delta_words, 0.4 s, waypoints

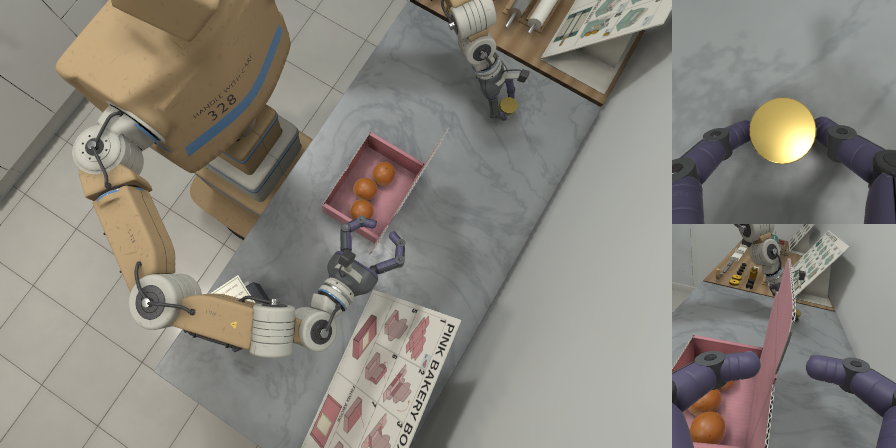R 93 800 149, 57 24 79, 82 -21 -53, 29, tips 0 -24 130, 0 22 130. L 441 1037 508, 57 79 -24, -39 0 -92, 40, tips 0 28 147, 0 -29 147. Base. Camera 1068, 0 98 19, 100 0 0

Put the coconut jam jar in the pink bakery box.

R right 0 tipaway 0 open 1t500500500i500500500 L right 0 tipaway 0 close 19t500486497i500518497 B500501500
